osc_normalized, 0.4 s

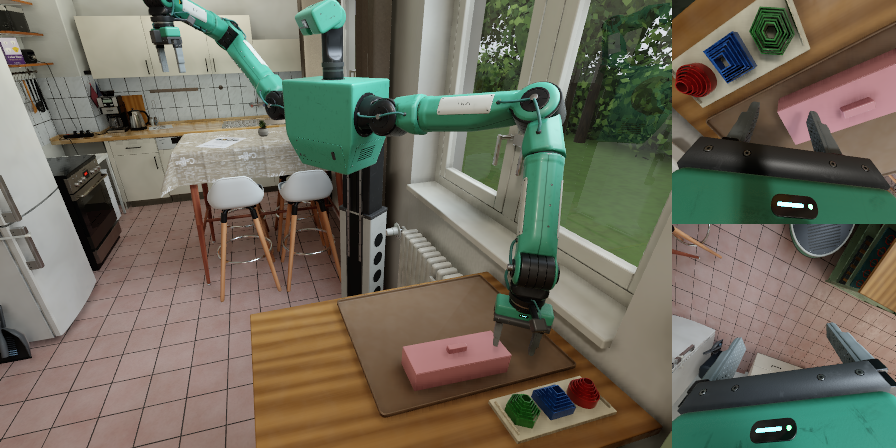R 396 -419 709, 0 0 -100, 0 100 0, 110. L 280 755 126, -1 0 -100, 31 -95 -1, 64. Base. Camera 996 850 757, -66 -60 -45, -66 75 -2

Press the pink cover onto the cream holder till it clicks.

[0.000, 0.000, 0.000, 0.000, 0.000, 0.000, -1.00, 0.115, -0.284, -0.006, 0.004, 0.003, 0.435, -0.17, 0.000, 0.000, 0.000]
